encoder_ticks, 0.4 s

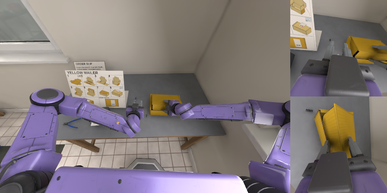R joints 107 51 46 125 -142 -43 26, 506 -126 112, 61 33 -72, 77 -2 64, 60. L joints 89 33 62 132 -140 -109 147, 480 63 177, 92 -5 -39, -6 -100 -1, 30. Torso joints 766. Base. Camera 125 3 695, 62 2 -78, 4 -100 0
3264,2626,2571,3470,437,1560,2339,60,3065,2427,2757,3546,458,803,3717,30,766,0,0,2048

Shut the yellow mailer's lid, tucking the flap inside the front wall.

3392,2519,2474,3410,791,1693,2138,60,3065,2428,2757,3546,457,804,3717,30,766,0,0,2048
